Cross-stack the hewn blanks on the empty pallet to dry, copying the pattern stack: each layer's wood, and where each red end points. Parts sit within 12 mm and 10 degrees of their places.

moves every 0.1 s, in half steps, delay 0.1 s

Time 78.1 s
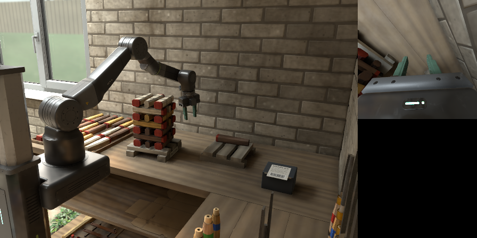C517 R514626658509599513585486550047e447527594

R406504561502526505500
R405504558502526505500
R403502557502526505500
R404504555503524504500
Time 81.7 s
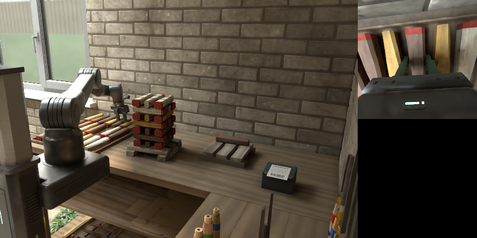C517 R409656721509598518589500454039e390567625

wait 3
R502498496
R503498495
hold
R503498495
R502498496
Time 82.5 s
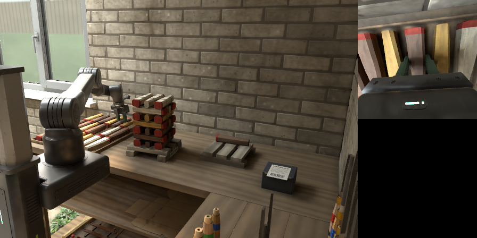C517 R409656721509598518589500454039e390566625

hold
R501494498
R501478498
R502454496
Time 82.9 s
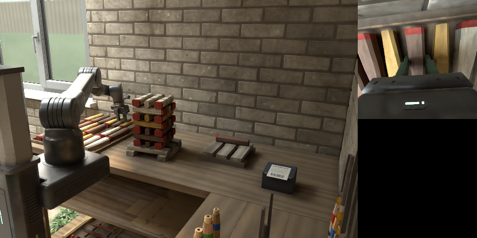C517 R409656721509598517589500454039e390566624

R505428494500504500500
R515414487500508500500
R537418474500514500500
R561430458500522500500
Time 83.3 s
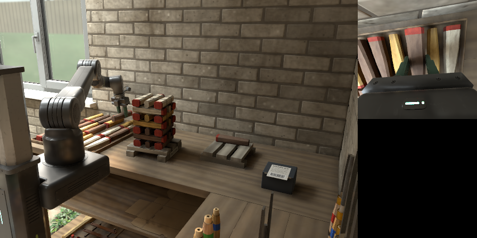C517 R412641719510598517587500450039e391556623

R577448447500524500500
R586462442500524500500
R588474439500524500500
R591480438500524500500
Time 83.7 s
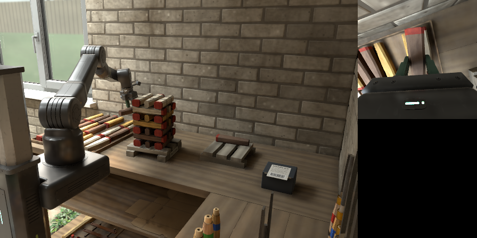C517 R429631708513598516576500435039e398539617

R593486437498524499500
R593488437498524499500
R593490439500524500500
R592492436500524500500
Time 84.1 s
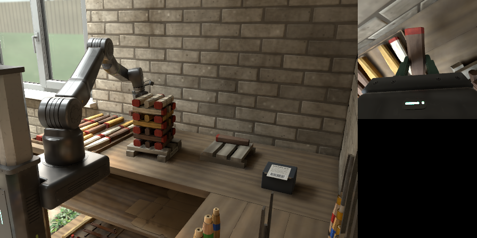C517 R449628695515598512563500422039e408530611

R592494436500524500500
R593494437500524500500
R593496437500524500500
R591496438500524500500
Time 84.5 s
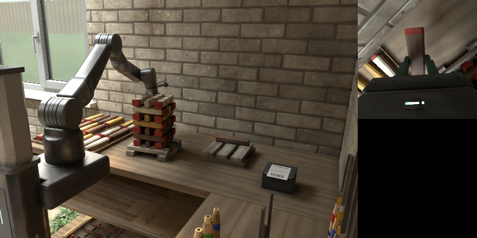C517 R470628681517598510548500412039e419525606

R591496438501524498500
R591496438499524497500
R591496438498524499500
R592496436500524500500
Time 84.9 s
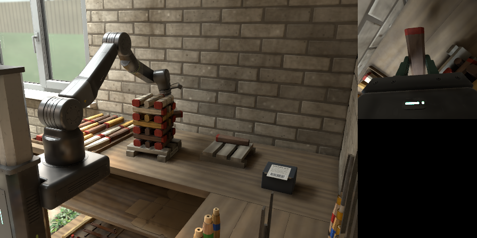C517 R490627668519598506531500405039e430523601

R592496436500524500500
R591496438500524500500
R589496437500524500500
R588496434500524500500
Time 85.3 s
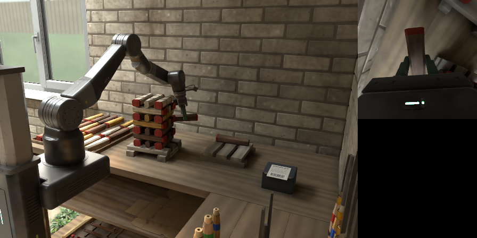C517 R511627654519598503513500401039e441524596

R586496433501524498500
R584498430499524497500
R581498426498524499500
R577500424500524500500
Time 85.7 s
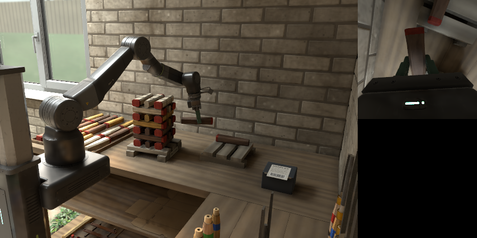C517 R532627637520598498492500400039e455528588

R575500421500524500500
R571500419500524500500
R570504416501524498500
R569508418501524498500
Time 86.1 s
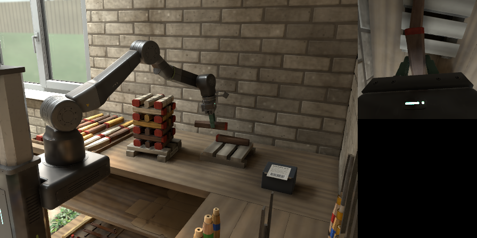C517 R547628622519598495476500403039e462531583

R567514422498524499500
R566518430498522499500
R551520447500518500500
R533516465501514498500
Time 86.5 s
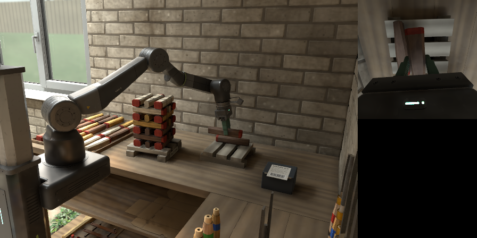C517 R562632606518598492460500408039e473538576

R515506483
R503500495
R498496499500500500500
hold
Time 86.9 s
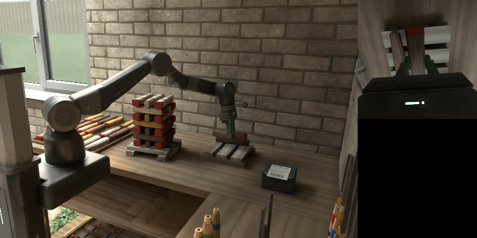C517 R566634603518598491456500410039e476542574

hold
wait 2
R496496500
R495496502
hold
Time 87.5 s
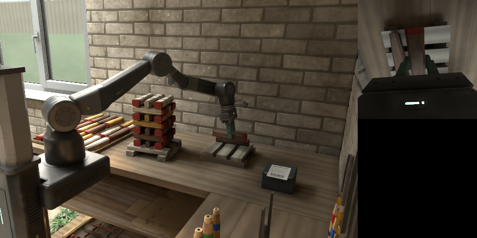C517 R565634603518598491456500410039e476542574

hold
hold
R496516498
R496534498
R497544501
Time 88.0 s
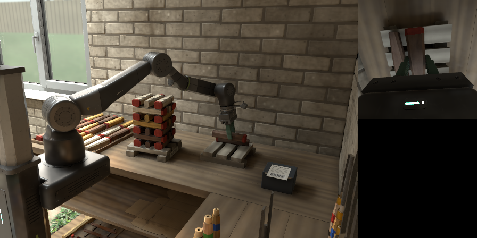C517 R565636603518598491456500410039e476543574

R497542501
R496532498
R496518498500500500510
R498506499500500500508
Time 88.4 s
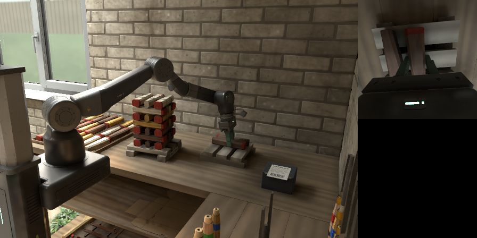C517 R565645603518598491456500410039e477548575

hold
hold
hold
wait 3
R496476498
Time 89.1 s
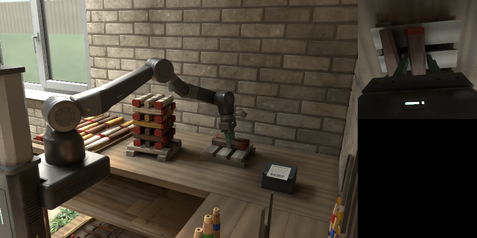C517 R565646603518598491456500410047e478549575

R496452500
R488428505500496500500
R479416512502490501500
R460416527501482503500
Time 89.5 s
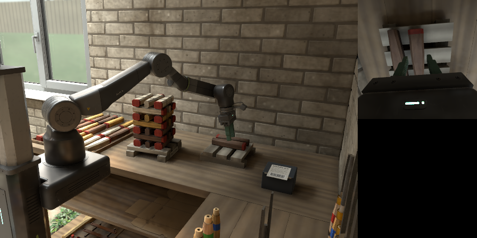C517 R563632604518598492459500409047e474539574

R441426542501478503500
R430438552501476503500
R423444553501476503500
R420452554500476504500
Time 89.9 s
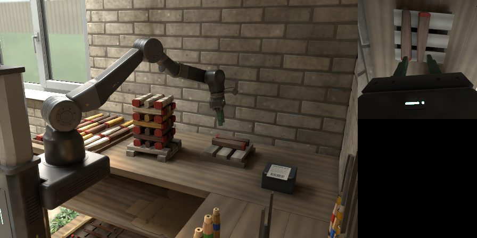C517 R551619613517598496473500404047e467528576

R418456558500476504500
R416460557501476503500
R415462556501476503500
R415464556500476504500
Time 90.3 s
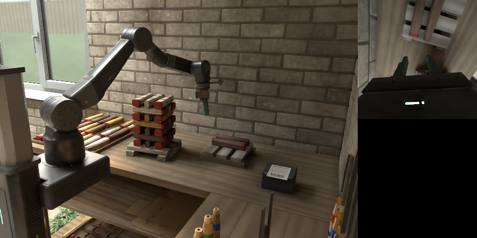C517 R534610626516599499492500400047e455517578

R414468558500476504500
R410472556501476503500
R409474553501476503500
R408478551498476504500
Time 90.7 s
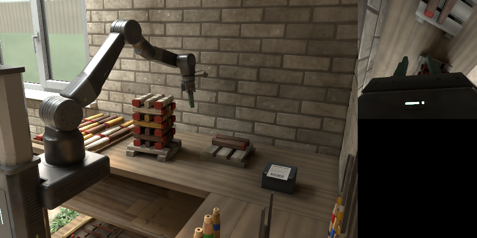C517 R514604639513599502510500401047e444510581

R407482548498476504500
R404484546500476504500
R402488541500476504500
R399492537499476502500
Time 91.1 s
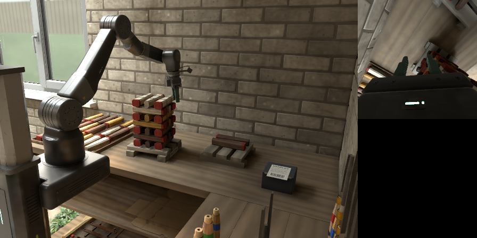C517 R494600649510599503528500404047e433506583

R398494535499476502500
R399496533500476504500
R399498533500476504500
R398502530498476504500
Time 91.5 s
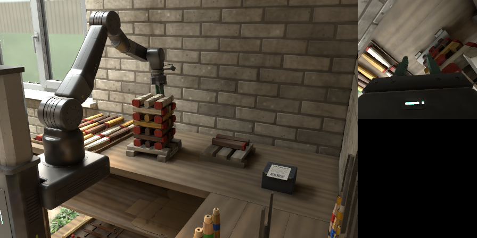C517 R472599657508600504545500411047e422502585

R398508530498476504500
R400520527498476504500
R404532522498474504500
R413550518498476504500
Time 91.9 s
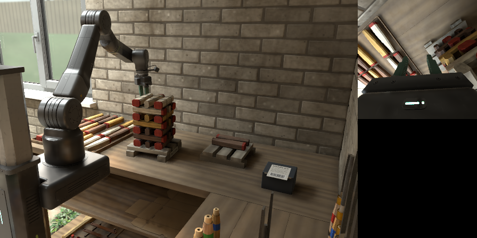C517 R449603664505600503561500421047e412501587

R423566511499476502500
R429578508499476502500
R435582506498476504500
R438584503498476504500
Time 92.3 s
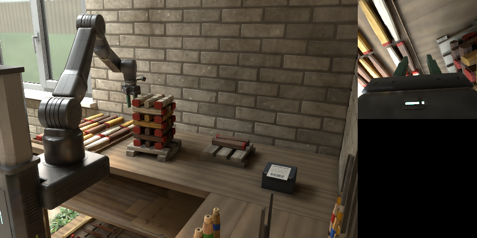C517 R433618667503600503575500434047e405505593

R441584502499476502500
R444582501497476501500
R447580499497476501500
R458564499499480502500
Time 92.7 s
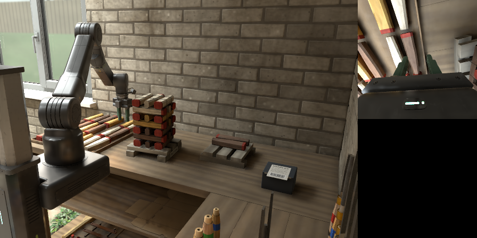C517 R420637668501600501586499449047e399513602

R471544499499486502500
R485520499
R496504498
hold
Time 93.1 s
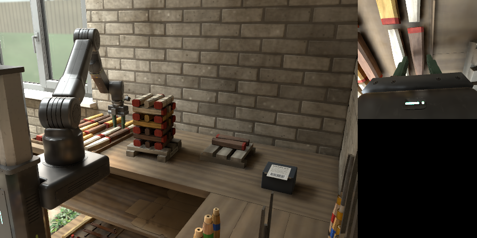C517 R414645668500600500590499456047e395519606

hold
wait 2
R504498497
hold
R504498497
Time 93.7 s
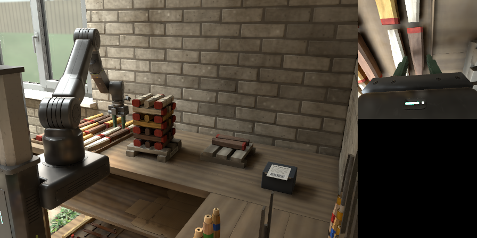C517 R415645668500600500590500456047e396519606

hold
hold
hold
R499516497
R500534496
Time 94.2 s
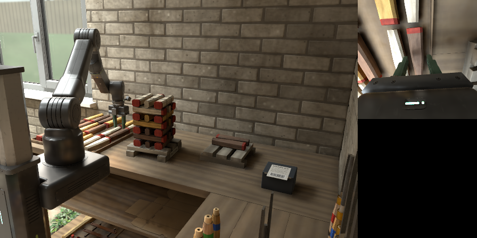C517 R415646668500600500590500456047e396519606

R502544496
R501542498
R501532498
R501518498
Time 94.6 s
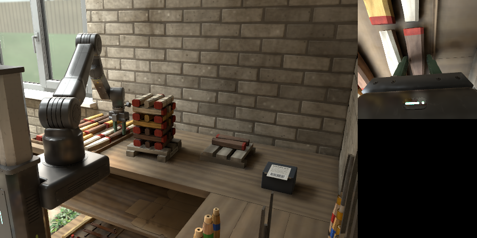C517 R415655667500600500590500456047e396525610

hold
R499500497
R499498497500500500479
hold
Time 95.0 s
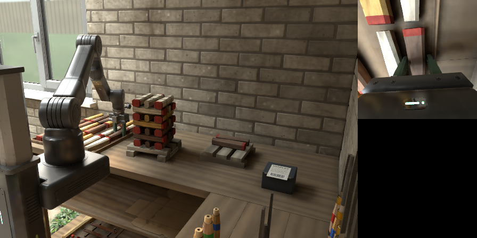C517 R415657667500600500590500456047e396527611

hold
hold
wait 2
R501478498
R501454498
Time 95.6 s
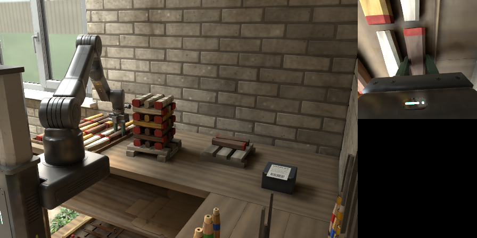C517 R415657667500600500590500456039e396527611

R504424495502496501500
R508404493500492500500
R514392489500486500500
R523392485500480500500
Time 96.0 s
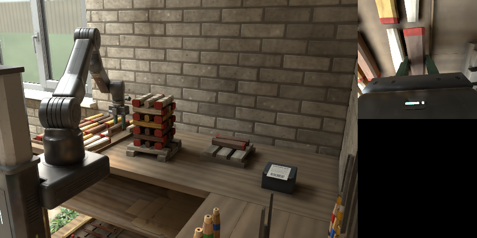C517 R415642667500600500591500459039e396517604

R530394479500478500500
R534398477500478500500
R537398476500480500500
R539398475500480500500
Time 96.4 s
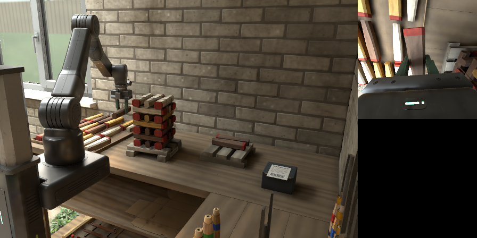C517 R421619663500600501597500474039e399504593

R542400474498478499500
R543402472498478499500
R548404470500480500500
R552408467500480500500
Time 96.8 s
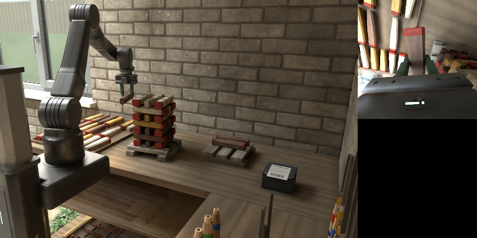C517 R430597658500600500600500490039e402494581

R561416463500478500500
R570428461500478500500
R582448456500478500500
R591468451498478499500
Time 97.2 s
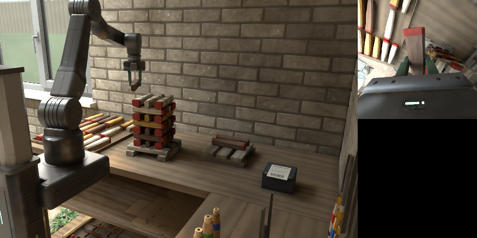C517 R444579651500600501600500506039e406488571

R595480451498480499500
R596488449500480500500
R596494449500478500500
R599498448501478498500
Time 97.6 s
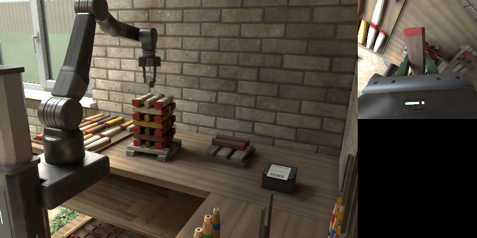C517 R464574640500600500597500523039e414488567

R598500450501480498500
R596502449500480500500
R596504449498478499500
R596506449499478497500
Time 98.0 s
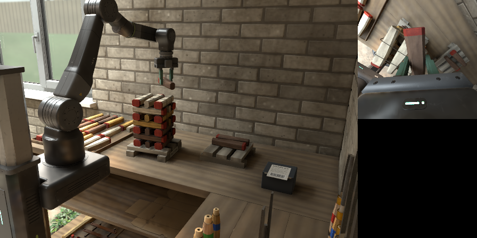C517 R486575629499600500592500538039e424490565

R594510450501478498500
R592518449500480500500
R588532452500480500500
R583546454501478498500
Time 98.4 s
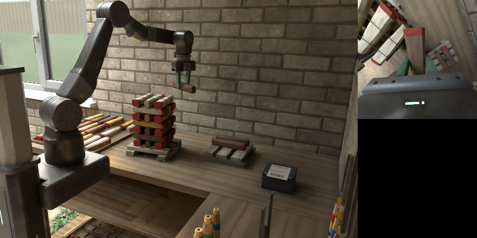C517 R508578619499600500585500553039e436494565

R575560457499478497500
R567570459499478497500
R561578463500480500500
R558580464500480500500
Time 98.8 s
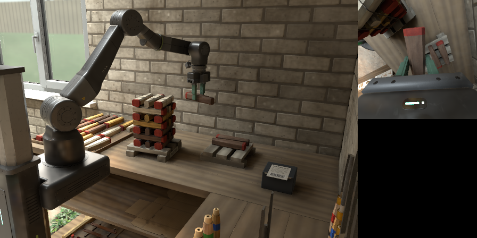C517 R525591609500600500575500567039e449502566

R557582466501478498500
R554584467501478498500
R553584466501480498500
R553584466501480498500
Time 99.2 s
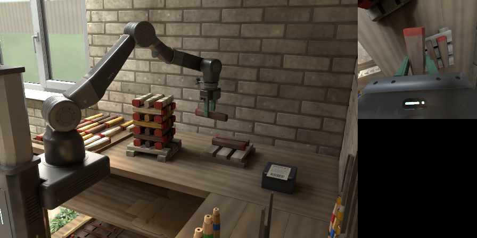C517 R540612601500600500561500579039e464517566

R552582467500478500500
R547576467498480499500
R537560476499484497500
R524540483501488498500
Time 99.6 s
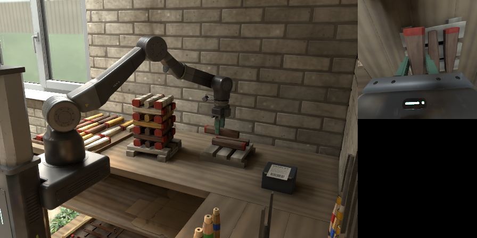C517 R550628595499600500550501587039e473527566

R511518492
R502502496500498500500
hold
hold
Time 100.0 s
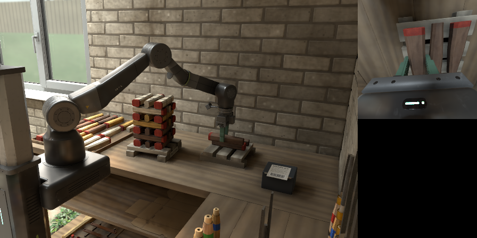C517 R554634592500600500545500590039e476532566

hold
hold
R496498500
R493496501
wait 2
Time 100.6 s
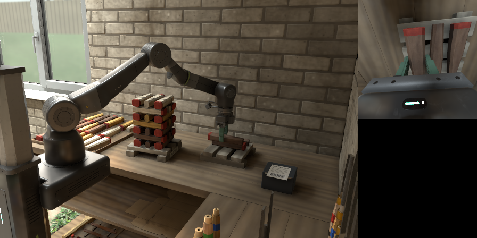C517 R553634593500600500545500590039e476532566

R498498499
hold
R498506499
R498522499
R498536499
